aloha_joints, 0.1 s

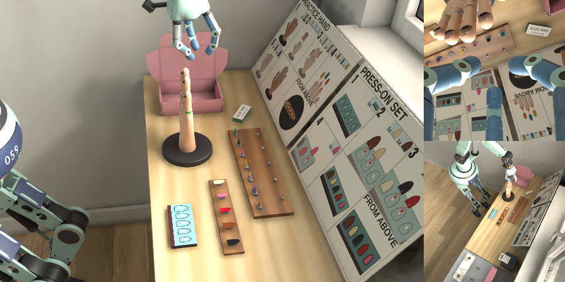R joints -15 13 101 -3 45 -35, 490 133 281, 21 6 -98, 61 77 17, 33, tips 0 -24 147, 21 12 146, -21 12 147. Torso joints 228. Camera 586 -786 747, -5 78 -62, 100 8 2
[-0.263, 0.226, 1.756, -0.055, 0.781, -0.605, 0.23, 0.000, -0.024, 0.147, 0.021, 0.012, 0.146, -0.021, 0.012, 0.147, 0.228]

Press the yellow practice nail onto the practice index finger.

[-0.177, 0.305, 1.609, -0.013, 0.844, -0.715, 0.23, 0.000, -0.024, 0.147, 0.021, 0.012, 0.146, -0.021, 0.012, 0.147, 0.228]
